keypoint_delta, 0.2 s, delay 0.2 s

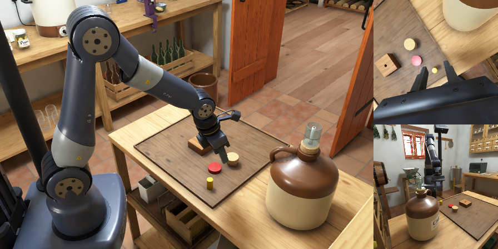R 81 682 779, 29 95 14, 42 1 -91, 40. Base. Camera 855, -2 58 81, 100 4 0

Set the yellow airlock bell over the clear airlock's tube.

R468572517495501502499501504 B500500500
